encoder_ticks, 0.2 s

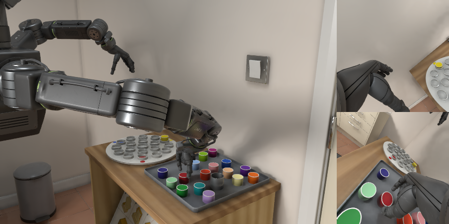R joints 87 64 -111 90 127 -50 -75, 486 -281 43, 0 0 -100, 17 99 0, 27, tips 13 12 104, 12 67 105, 5 36 62, -8 34 55, -18 32 50. L joints 129 54 -115 111 82 -68 59, 535 215 304, 0 0 -100, -100 0 0, 81, tips 13 10 103, 18 -89 104, 3 -90 105, -11 -90 102, -24 -88 86. Torso joints 736. Base. Camera -52 -960 481, 55 79 -27, 82 -58 -1
3037,2775,790,3077,3497,1484,1199,27,13,12,104,12,67,105,5,36,62,-8,34,55,-18,32,50,3511,2660,743,3311,2982,1276,2715,81,13,10,103,18,-89,104,3,-90,105,-11,-90,102,-24,-88,86,736,0,0,2048

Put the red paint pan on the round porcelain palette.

3013,2766,792,3065,3500,1499,1185,27,13,12,104,12,67,105,5,37,62,-8,34,55,-18,32,50,3511,2660,743,3312,2982,1276,2715,81,13,10,103,18,-89,104,3,-90,105,-11,-90,102,-24,-88,86,736,0,0,2048
